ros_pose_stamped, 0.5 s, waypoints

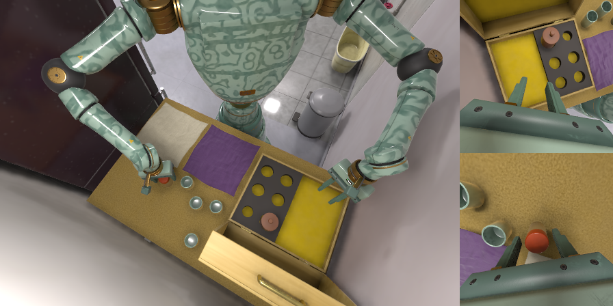R 396 -362 57, 6 0 -100, -1 -100 0, 63. L 556 192 200, 18 -36 -91, -90 -44 -1, 38. Base. Camera 656 -112 880, -38 2 -93, 12 99 -2
right_pose: {position: {x: 0.3960, y: -0.3616, z: 0.0571}, orientation: {x: 1.000, y: -0.004, z: 0.029, w: 0.001}}
right_gripper: {position: 0.0631}
left_pose: {position: {x: 0.5561, y: 0.1920, z: 0.2000}, orientation: {x: 0.828, y: -0.520, z: 0.178, w: 0.108}}
left_gripper: {position: 0.0381}
base: {forward: 0.0000, left: 0.0000, turn_left: 0.000}

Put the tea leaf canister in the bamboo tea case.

right_pose: {position: {x: 0.3957, y: -0.3620, z: 0.0591}, orientation: {x: 1.000, y: -0.003, z: 0.029, w: 0.001}}
right_gripper: {position: 0.0311}
left_pose: {position: {x: 0.5560, y: 0.1919, z: 0.2000}, orientation: {x: 0.828, y: -0.520, z: 0.178, w: 0.108}}
